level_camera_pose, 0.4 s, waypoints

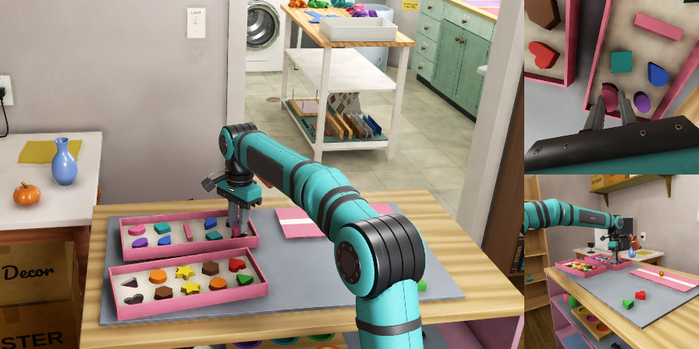R -25 795 1343, 0 100 0, -71 0 71, 24. Base. Camera 852, 2 44 90, 100 -4 0
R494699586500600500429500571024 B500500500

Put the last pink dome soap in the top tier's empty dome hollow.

R494700586501600500430500571015
